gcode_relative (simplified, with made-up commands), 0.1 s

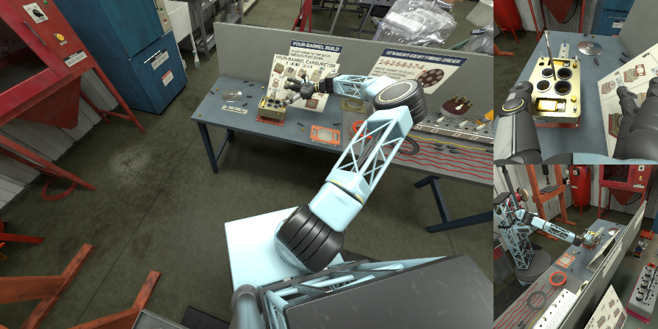R 895 -257 967, 45 76 -46, 87 -50 3, 152, tips 0 -92 176, 30 125 156, 0 90 178, -30 123 159. Base. Camera 24 188 1615, 53 -12 -84, -22 -98 0

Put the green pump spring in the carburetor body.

G91 G1 X-10.1 Y-11.1 Z7.1 A-1.4 B0.8 C-1.5 S152.3
M100 (thumb) 0.0 2.3 0.1
M100 (middle) 0.0 -1.4 0.2
